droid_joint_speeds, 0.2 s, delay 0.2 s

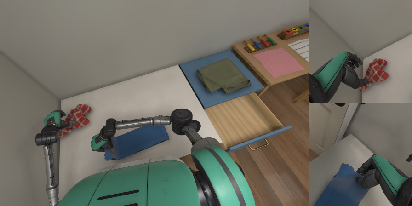R joints 64 5 -83 86 71 -55 -18, 353 210 898, 0 3 -100, -5 100 3, 6, tips 14 29 124, 22 50 125, 2 50 127, -13 48 122, -28 49 109. L joints 13 37 4 119 19 -72 25, 536 354 1023, 33 8 -94, -92 -19 -34, 47, tips 15 -16 125, 21 -77 125, 4 -78 125, -13 -78 122, -28 -80 109. Torso joints 312. Base. Camera 50 -70 1714, 51 -9 -86, -31 -95 -9

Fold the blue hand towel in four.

[0.00, 0.02, 0.00, 0.02, 0.00, 0.00, 0.00, 1.00, 0.000, 0.000, 0.000, 0.000, 0.000, 0.000, 0.000, 0.000, 0.000, 0.000, 0.000, 0.000, 0.000, 0.000, 0.000, 0.01, 0.00, -0.01, 0.01, -0.01, -0.01, 0.00, 0.51, 0.000, 0.000, 0.000, 0.000, 0.000, 0.000, 0.000, 0.000, 0.000, 0.000, 0.000, 0.000, 0.000, 0.000, 0.000, 0.000, 0.000, 0.000, 0.00]
